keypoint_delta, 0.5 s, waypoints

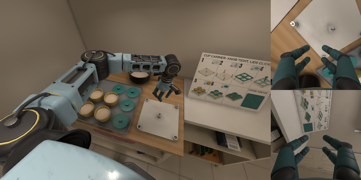R 538 381 83, 44 20 88, 9 -98 18, 36, tips 19 -26 131, 19 26 131, -19 26 131, -19 -26 131. L 154 485 377, 1 100 1, -83 1 -56, 30, tips 19 23 131, 19 -23 131, -19 -23 131, -19 23 131. Base. Head 32 49. Camera 1011, 0 75 66, 100 0 0

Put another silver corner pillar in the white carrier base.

R499500500502495501501504500t500500500i500500500m500500500r500500500 L300492508509499492489500501t500499500i500500500m500500500r500500500 B500500500
